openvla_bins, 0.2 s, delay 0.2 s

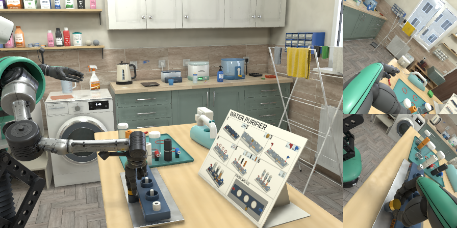R -133 257 1087, 3 97 24, -23 -23 95, 17, tips 12 29 124, 24 63 125, 6 59 124, -10 40 62, -21 40 56. L -525 -206 1693, 80 38 -47, -55 14 -82, 96, tips 15 12 123, 21 -106 124, 4 -106 125, -13 -107 122, -28 -104 102. Base. Camera 570, -2 -97 -24

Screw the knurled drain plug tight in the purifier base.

128 128 127 129 203 148 4 129 128 128 128 128 128 128 128 128 128 128 127 129 129 127 128 128 128 128 128 128 255 128 128 128 128 128 128 128 128 128 128 128 128 128 128 128 128 128 128
